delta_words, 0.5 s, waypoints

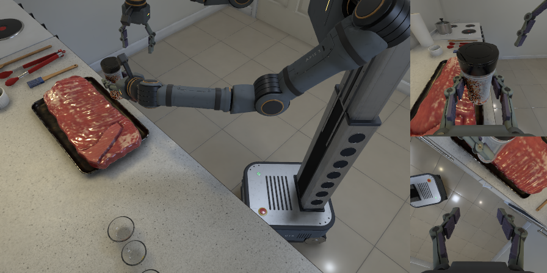R -233 616 894, -11 99 -11, -97 -9 23, 80. L -295 643 759, -64 34 69, 73 1 68, 50. Camera 817, 0 78 63, 100 0 0

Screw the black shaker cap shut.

R left 7 down 7 near 32 ccw 19 tipleft 4 L right 53 down 53 away 95 cw 17 close 10
